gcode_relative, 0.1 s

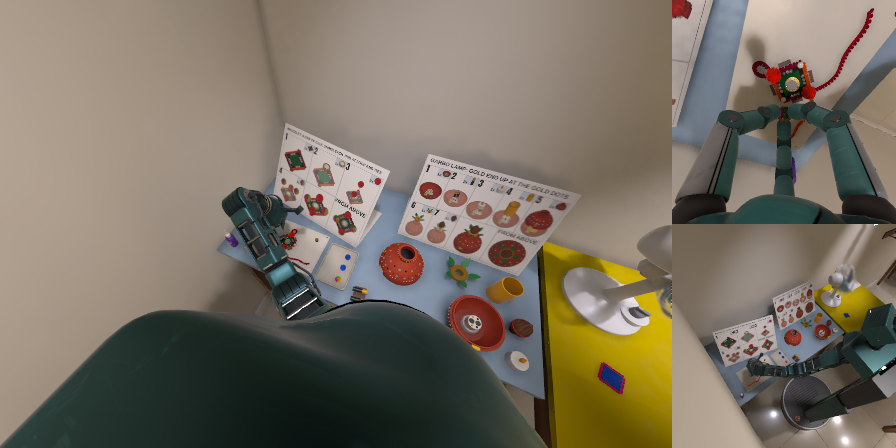R 351 409 819, 0 0 -100, -100 0 0, 11, tips 0 -14 152, 13 7 152, -11 6 152. Base. Camera 91 35 1487, 48 26 -84, 48 -87 0

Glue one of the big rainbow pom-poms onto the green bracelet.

G91 G1 X0.0 Y0.0 Z0.0 A0.0 B0.0 C0.0 S0.0
